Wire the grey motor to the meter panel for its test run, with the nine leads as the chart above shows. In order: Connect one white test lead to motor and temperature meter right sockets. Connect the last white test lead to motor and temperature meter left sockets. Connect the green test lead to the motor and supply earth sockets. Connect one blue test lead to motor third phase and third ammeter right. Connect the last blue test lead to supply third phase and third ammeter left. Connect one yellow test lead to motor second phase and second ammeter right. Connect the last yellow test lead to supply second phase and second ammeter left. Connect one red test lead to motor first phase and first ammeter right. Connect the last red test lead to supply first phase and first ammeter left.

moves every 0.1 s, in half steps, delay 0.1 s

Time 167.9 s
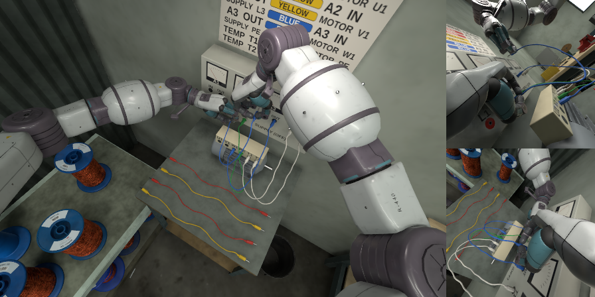C558 R532632360543590492422541548000t524544633i527570635m509555583e571589254 L519665384578562487445577533000t527454632i528432634m509444579e376636338

L498500497
hold
hold
hold
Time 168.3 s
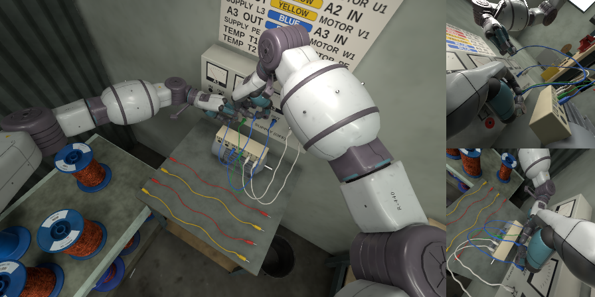C558 R532632360543590491422541547000t524544633i527570635m509555583e571589254 L518665384578562486445577532000t525453632i528432634m509444579e374636338

Lt501488494i502511494m500500501
L500500500t500496498i501503498m500501506
Lt499505500i499493500m500501511
Lt499508502i499490501m499499509
L499498498t499508502i498491501m499500508
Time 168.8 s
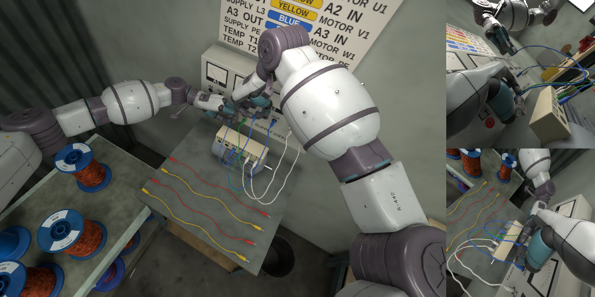C558 R532632360543590492422541547000t524544633i527570635m509555583e571589254 L518665384577562486445577532000t525456632i527428634m509446587e375636338

L497496499t499505501i499495501m500500503
L489492501t500501500i500499500m500500502
L480486502m500500501
L467478507
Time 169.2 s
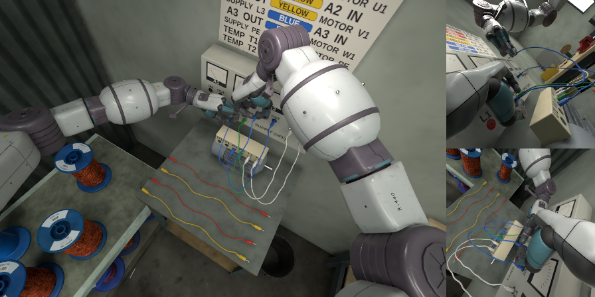C558 R532632360543590492422541548000t524544633i527570635m509555583e571589254 L517664384577562486445577532008t524462633i526422635m508445592e374635338

L455470514
L446462526
L442460535
L450464533
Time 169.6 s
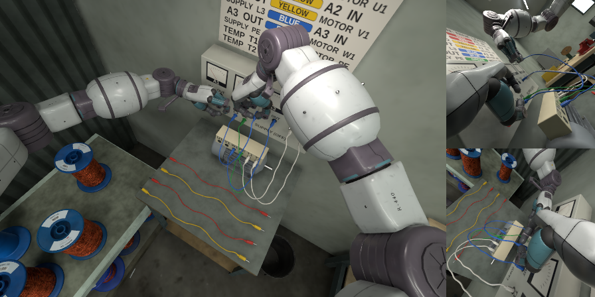C558 R532632360543590492422541548000t524544633i527570635m509555583e571589254 L507657388578562487445577532007t524461633i526422635m508445593e366632338

L464474525
L481484515
L492492507
L498496501
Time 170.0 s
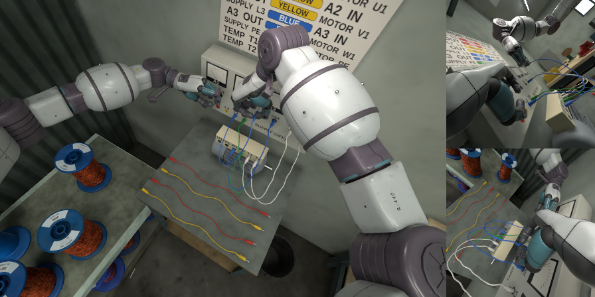C558 R532632360543590492422541547000t524544633i527570635m509555583e571589254 L500652392578562486445577532007t524461633i526422635m508445593e362628338

hold
hold
hold
L490502499499496503500
L478506494498492504500
